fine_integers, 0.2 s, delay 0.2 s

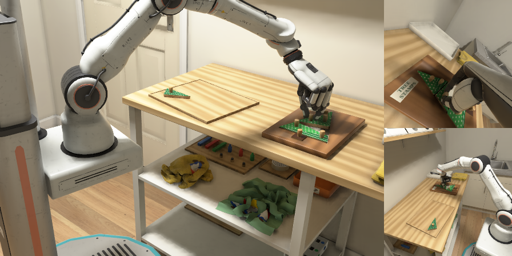R 731 -307 52, 0 -1 -100, 27 -96 1, 2, tips 22 50 176, 23 81 178, 9 64 89, -15 61 80, -31 59 72. Camera -398 -1090 639, 55 71 -44, 79 -61 1
73082,-30668,5172,31019,4215,-19,159,2156,4974,17642,2256,8117,17849,947,6409,8899,-1470,6076,7987,-3116,5934,7215

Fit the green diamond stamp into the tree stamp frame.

73336,-30435,4810,30997,4403,-41,0,2239,5859,17410,2452,7162,17542,941,6401,8873,-1498,6079,7982,-3032,5884,7253
